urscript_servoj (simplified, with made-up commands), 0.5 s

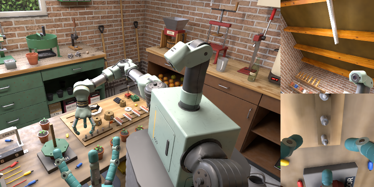R joints 77 86 -93 109 -112 84 92, 355 -460 80, 1 17 -99, 8 98 17, 67, tips 0 -49 147, 33 19 147, -33 19 147. L joints 15 22 -10 135 -30 34 -89, 339 115 475, 5 -56 82, -6 82 57, 142, tips 0 82 147, 71 -41 147, -71 -41 147. Torso joints 399. Base. Camera 340 469 813, -27 -84 -48, -96 28 5
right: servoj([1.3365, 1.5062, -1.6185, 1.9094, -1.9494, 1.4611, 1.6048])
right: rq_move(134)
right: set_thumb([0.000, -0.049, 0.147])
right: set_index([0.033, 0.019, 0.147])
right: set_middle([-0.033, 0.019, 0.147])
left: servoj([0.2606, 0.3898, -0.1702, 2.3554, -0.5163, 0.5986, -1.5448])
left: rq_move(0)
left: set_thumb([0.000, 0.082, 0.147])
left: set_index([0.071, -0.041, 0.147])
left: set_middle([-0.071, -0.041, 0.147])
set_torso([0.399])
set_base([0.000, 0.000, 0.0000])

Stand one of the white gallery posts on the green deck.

right: servoj([1.3305, 1.5115, -1.6213, 1.9119, -1.9464, 1.4502, 1.6009])
right: rq_move(200)
right: set_thumb([0.000, -0.025, 0.147])
right: set_index([0.018, 0.011, 0.147])
right: set_middle([-0.019, 0.011, 0.147])
left: servoj([0.2608, 0.3891, -0.1701, 2.3547, -0.5166, 0.5998, -1.5457])
set_base([0.000, 0.000, -0.0002])
